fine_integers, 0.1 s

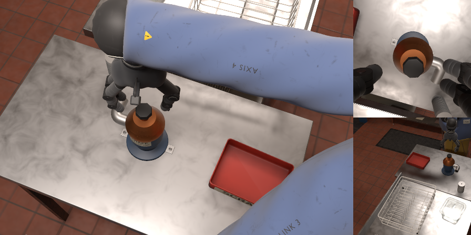R 514 -361 1128, -1 0 -100, 40 92 0, 83, tips 0 -53 176, 15 52 178, -15 52 178. Camera 87 -288 1918, 42 -16 -90, -31 -95 2
51364,-36111,112849,-6362,-30703,-3,8284,0,-5333,17639,1517,5201,17801,-1517,5201,17801

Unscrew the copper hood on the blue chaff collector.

52558,-36337,110286,-5017,-30935,-9,7404,0,-4833,17639,1517,4701,17801,-1517,4701,17801
